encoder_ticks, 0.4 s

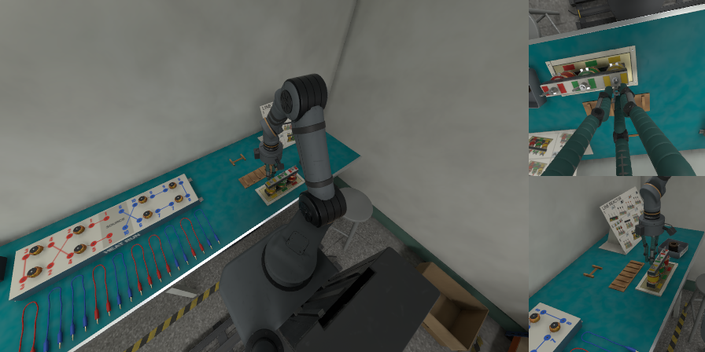R joints 72 -62 29 119 -9 36 -53, 427 -209 136, 1 0 -100, -54 84 0, 16. Torso joints 801. Camera 1 126 828, 50 -35 -79, -58 -82 0
2873,1342,2383,3402,1941,2460,1449,16,801

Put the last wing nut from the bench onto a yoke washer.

2881,1334,2376,3420,1946,2447,1453,0,801
